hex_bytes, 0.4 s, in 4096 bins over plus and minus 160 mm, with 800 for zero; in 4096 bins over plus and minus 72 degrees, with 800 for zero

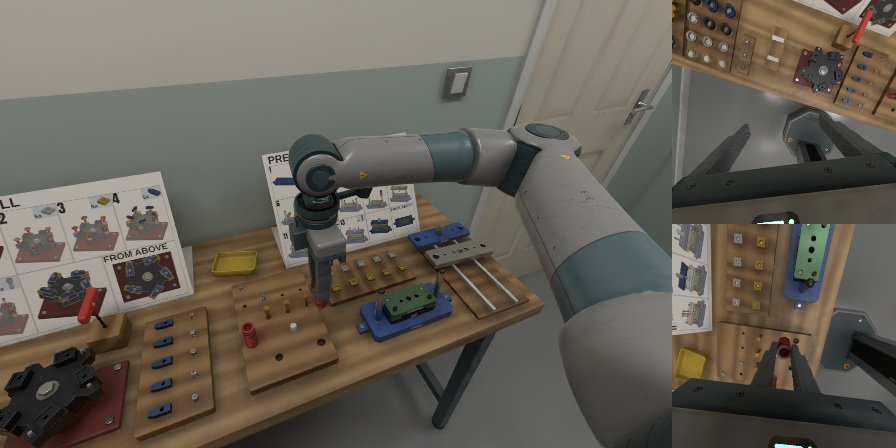R -29 458 399, -1 100 0, 37 1 -93, 24. L -500 296 64, 0 100 0, 68 0 74, 128. Base. Camera 1421, 0 61 79, 100 0 0

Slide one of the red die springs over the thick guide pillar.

C2C8F6643800800800FFB800800800800800800000800800800
